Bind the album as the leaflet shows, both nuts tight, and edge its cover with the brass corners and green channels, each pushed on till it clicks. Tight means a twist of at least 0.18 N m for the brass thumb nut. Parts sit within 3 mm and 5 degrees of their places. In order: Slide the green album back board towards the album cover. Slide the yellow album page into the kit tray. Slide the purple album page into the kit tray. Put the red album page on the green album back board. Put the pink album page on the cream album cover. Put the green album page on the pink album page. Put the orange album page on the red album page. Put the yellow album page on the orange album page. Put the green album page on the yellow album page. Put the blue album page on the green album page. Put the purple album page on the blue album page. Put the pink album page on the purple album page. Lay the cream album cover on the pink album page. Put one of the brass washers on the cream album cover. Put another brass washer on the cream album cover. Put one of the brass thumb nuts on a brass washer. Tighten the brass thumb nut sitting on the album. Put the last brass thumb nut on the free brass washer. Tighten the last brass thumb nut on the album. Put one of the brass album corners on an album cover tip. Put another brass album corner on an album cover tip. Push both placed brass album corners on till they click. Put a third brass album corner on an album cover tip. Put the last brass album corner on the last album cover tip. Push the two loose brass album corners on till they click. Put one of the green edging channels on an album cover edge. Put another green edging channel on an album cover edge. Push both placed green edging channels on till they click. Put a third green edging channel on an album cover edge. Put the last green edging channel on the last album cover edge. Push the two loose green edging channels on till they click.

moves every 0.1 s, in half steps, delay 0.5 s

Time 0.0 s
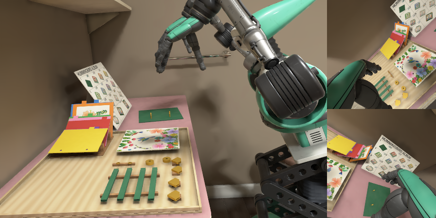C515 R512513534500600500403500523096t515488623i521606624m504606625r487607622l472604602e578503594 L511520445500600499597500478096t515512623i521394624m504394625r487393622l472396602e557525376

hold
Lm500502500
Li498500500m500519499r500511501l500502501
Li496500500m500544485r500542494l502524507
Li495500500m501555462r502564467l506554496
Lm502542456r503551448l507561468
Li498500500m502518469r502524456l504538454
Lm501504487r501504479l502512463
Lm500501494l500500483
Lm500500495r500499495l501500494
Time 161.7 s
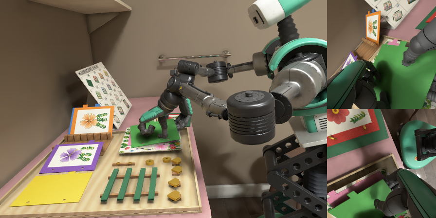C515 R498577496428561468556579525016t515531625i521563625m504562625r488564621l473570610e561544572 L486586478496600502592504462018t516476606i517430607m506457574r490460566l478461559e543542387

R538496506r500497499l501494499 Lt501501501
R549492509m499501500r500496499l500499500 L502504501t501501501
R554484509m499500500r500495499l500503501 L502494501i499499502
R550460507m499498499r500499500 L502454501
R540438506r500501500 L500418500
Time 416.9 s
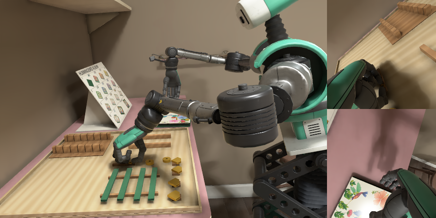C515 R499571583476577441523564573070t515504624i521589625m504589625r487590622l473590609e589537598 L468592442500600500600500495001t518466606i519444607m507457572r490460564l479461558e535534365

L502492501
L502476501m500500497r500499498l500499498
L506464514500506500500
L517462541500518500500
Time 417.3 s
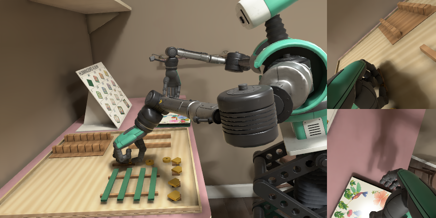C515 R499571583476577441523564573070t515504624i521589625m504589625r487590622l473590609e589537598 L468592442500600500600500495001t518466606i519444608m507456568r490460561l479460555e535534365

L525468567500528500500m500499499r499499499
L530482579500534500500t500497499i500502498m500499500
L532490584500538500500t500498499m500500502r500499501l500500501
L532494585500538500500m500500503r500500502e464498535
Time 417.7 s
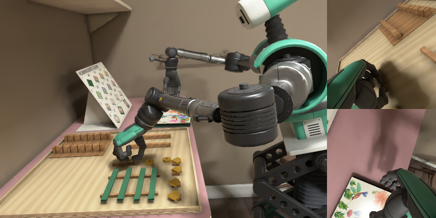C515 R499571583476577441523564573070t515504624i521589625m504589625r487590622l473590609e589537598 L469588443500600500600500494001t518466606i519444608m507456565r490459558l479459553e535533365

L534494586502536501500i500502499e466496535
L534494586502536501500l501501501e465500539
L534496584500538500500e463504543
L532498584500538500500e464506547
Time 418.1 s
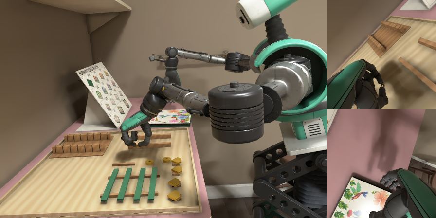C515 R499571583476577441523564573070t515504624i521589625m504589625r487590622l473590609e589537598 L474584457500600500597500474001t518466606i519444608m507456564r490458558l478459553e531533368

L530496585502536501500e465504550
L532498585503536499500e466502554
L532500584500536500500
L532498585500536500500
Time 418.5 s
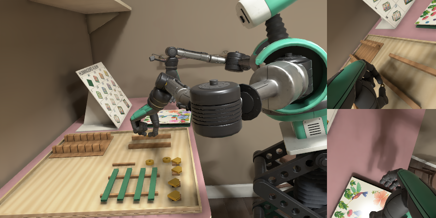C515 R499571583476577441523564573070t515504624i521589625m504589625r487590622l473590609e589537598 L482583477500600499584500445001t517466606i519444607m507456567r490459560l479460554e521533379

L534500586502538501500
L534502586502538501500
L532504584502536501500e480502569
L532504584502536501500t500497499i500503499e484500570
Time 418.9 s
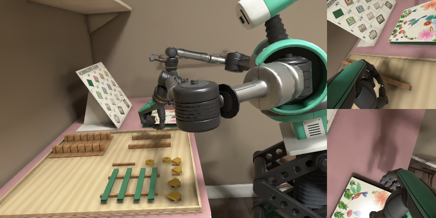C515 R499571583476577441523564573070t515504624i521589625m504589625r487590622l473590609e589537598 L489582496500600499566500425001t517466606i519444608m507456567r490459560l479460554e514534391

L532504584502536501500i501503499e487504574
L532506585500536500500t501496498i501504498m500500499r500499499l500499499e490508579
L532506585500536500500r500499498e494508578
L532504585502536501500m500500498l500499498e499510582
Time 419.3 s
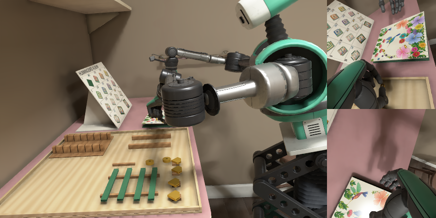C515 R499571583476577441523564573070t515504624i521589625m504589625r487590622l473590609e589537598 L497583514500600500543499410001t517466606i519444608m507456567r490459560l479460554e508535406

L525502567502528501500e503510564
L513502531502514501500e503506530
L503500505e501502503
Le501500496
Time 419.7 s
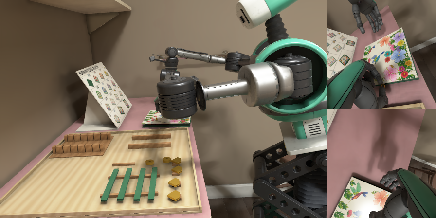C515 R499571583476577441523564573070t515504624i521589625m504589625r487590622l473590609e589537598 L504584532500600499517499401001t518466606i519444608m507456566r490458559l479459554e506536423

Lt499497499i500503499m500500501l500500501
L504504501m500500502r500500501
L512512502r500501502l501501502
L515514500m500500502
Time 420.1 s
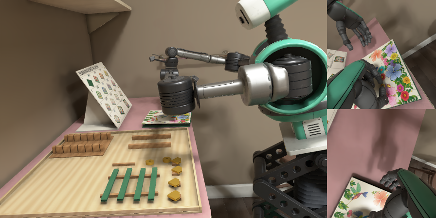C515 R499571583476577441523564573070t515504624i521589625m504589625r487590622l473590609e589537598 L507585541500600500504500400001t518466606i519444608m507456565r490458558l478459552e507537432

L508510500
L502506501
L500506500
L500508500
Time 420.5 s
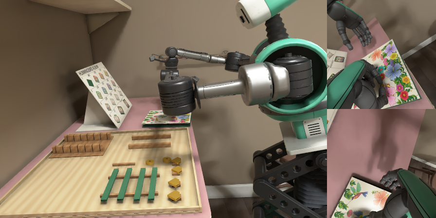C515 R499571583476577441523564573070t515504624i521589625m504589625r487590622l473590609e589536598 L508586541500600500504500400001t517466606i518444608m507456566r490458558l478459553e507537432

L501508498
L501508498
L500510500
L500508500
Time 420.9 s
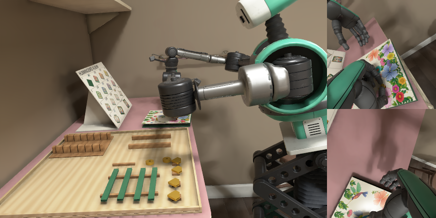C515 R499571583476577441523564573070t515504624i521589625m504589625r487590622l473590609e589536598 L509588541500600500504500400001t517465606i518444608m507456568r490459560l479460554e507539432

hold
hold
hold
Lt500499500i500502499
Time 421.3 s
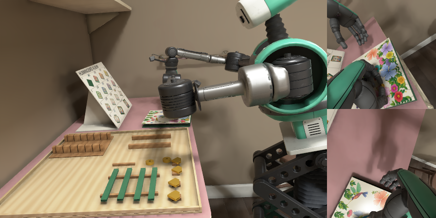C515 R499571583476577441523564573070t515504624i521589625m504589625r487590622l473590609e589536598 L509590541500600500504500400000t517465606i518444608m507456568r490459560l479460554e507539432

Lt500499500i500501500
Lt500501500i500499500
Lt500502500i500498500
Lt500503500i500497500
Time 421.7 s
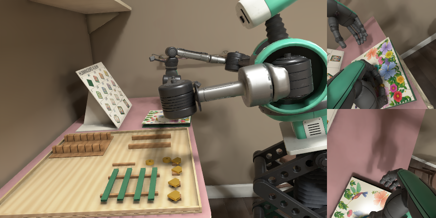C515 R499571583476577441523564573070t515504624i521589625m504589625r487590622l473590609e589536598 L509590541500600500504500400001t517465607i518444608m507456568r490459560l479460554e507540432

Lt500504500i499496500
Lt500505500i498492500m500500502r500500502l500500502
Lt501503500i499492500m500501504r500500503l500501503
Lt501501500m500501505r500499503l500501504
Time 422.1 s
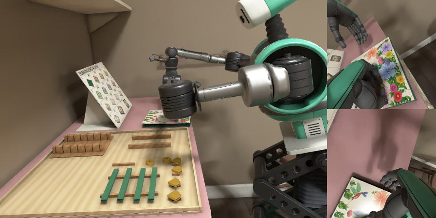C515 R499571583476577441523564573070t515504624i521589625m504589625r487590622l473590609e589536598 L509590541500600500504500400001t517466607i519443608m507456568r490459560l479460554e507540432

Lr500500502
Lm500500503r500500502
Ll500500501
Li500501500r500500502
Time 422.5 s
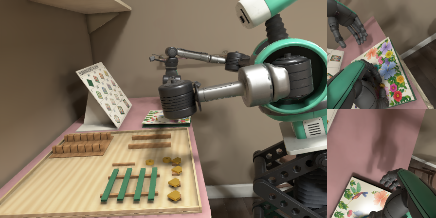C515 R499571583476577441523564573070t515504624i521589625m504589625r487590622l473590609e589536598 L509590541500600500504500400010t517471607i518436608m507456570r490459562l479460556e507540432

Lr500501501
Li500502500r500501501
L498488499
L492468500
L490464499
L496480499
hold
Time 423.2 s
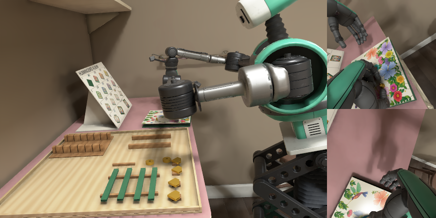C515 R499571583476577441523564573070t515504624i521589625m504589625r487590622l473590609e589536598 L509590541500600500504500400010t518471607i517434608m507457574r490459565l478461559e507540432

L500498500
hold
hold
hold
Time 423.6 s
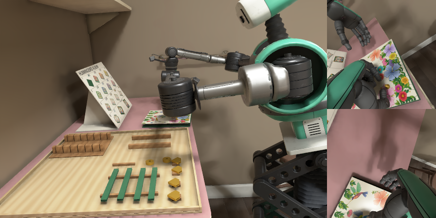C515 R499571583476577441523564573070t515504624i521589625m504589625r487590622l473590609e589536598 L508586541500600500504500400010t518471607i518435608m507457574r490460566l478461559e507538432

Lt500503504i499496506m499500504r500500501
Lt500513514i498484515m499496521r500503512l501502505
Lt501525518i499470517m497474543r498488541l501499526
Lt500534512i502466509m497451544r495456554l497476546
Lt498528503i505477501m499443528r497432540l492440539
Lt497517498i505490498m501466510r500452517l492438517
Lm501481500r501477500l497462497
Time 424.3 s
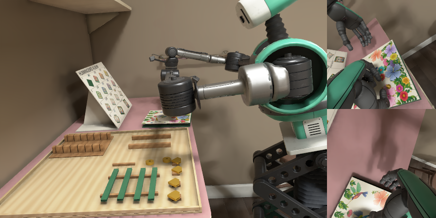C515 R499571583476577441523564573070t515504624i521589625m504589625r487590622l473590609e589536598 L508585541500600500504500400012t518472609i517433612m506457577r490460566l479461559e507538432

Li501497499r501490498l500485493
hold
Lm500498500r500495499
hold
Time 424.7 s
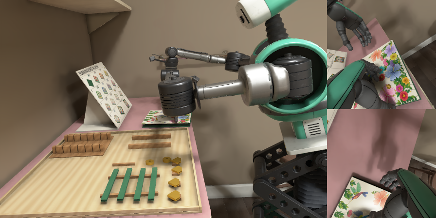C515 R499571583476577441523564573070t515504624i521589625m504589625r487590622l473590609e589536598 L508585541500600500504500400092t517508624i519396625m503405626r486409624l473422610e507538432

Rt500501500i500499500l500499500 Lt500498501i500501500m500501500l499499500
R501498498501490503500t500507500i500493500m500494500r500494500l500494500 L500496487t500488502i500506501m500507500r500506500l499506503
R499498496504476508500t500512500i500488500m500488500r500489500l500489500 L497492470t500483501i500511500m500512500r500512500l500510505
R500498494507468511500t500512500i500488500m500488500r500488500 L494490458500502500500m500512500r500512500l500508504e496492459
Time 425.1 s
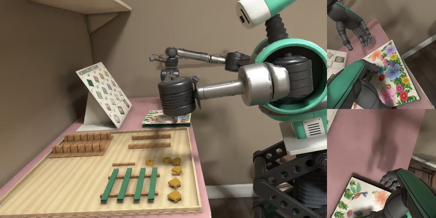C515 R499571583476577441523564573070t515504624i521589625m504589625r487590622l473590609e589536598 L508585541500600500504500400096t515512623i521396625m504394625r488393622l473399604e507538432

R500498492509466511500t500511500i500488500m500488500r500488500l500490500 L493490456t500490499i501504498m500512500r500511500l500509503e497492457
R498496493509466511500t500510500i500488500m500488500r500488500l500488500 L493490456t500490500i500506499m500512500r500512500l500511501e499494458
R498496493507464511500t500509500i500488500m500489500r500487500l500488500 L495490456t500486500i500511500m500512500r500512500l500513500
R500494494507464511500t500510500i500488500m500488500r500487500l500489500 L495490456501502498500t500488500i500513500m500512500r500512500l500510500
